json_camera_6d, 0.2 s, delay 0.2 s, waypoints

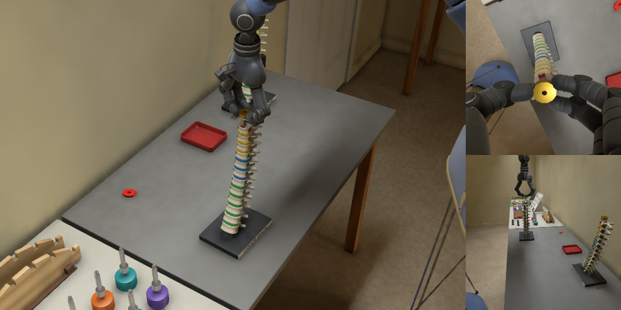R 30 -94 1424, 0 78 63, -56 -52 65, 19, tips 0 -23 159, 15 19 160, -15 18 160. Base. Camera 1183, 0 -78 -62
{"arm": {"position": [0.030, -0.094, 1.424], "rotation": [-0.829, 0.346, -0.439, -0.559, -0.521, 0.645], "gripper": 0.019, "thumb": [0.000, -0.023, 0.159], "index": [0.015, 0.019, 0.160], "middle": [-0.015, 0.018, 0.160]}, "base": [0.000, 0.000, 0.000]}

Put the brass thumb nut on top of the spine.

{"arm": {"position": [0.031, -0.086, 1.428], "rotation": [-0.822, 0.350, -0.448, -0.569, -0.523, 0.635], "gripper": 0.004, "thumb": [0.000, -0.017, 0.156], "index": [0.015, 0.013, 0.157], "middle": [-0.015, 0.015, 0.158]}, "base": [0.000, 0.000, 0.000]}
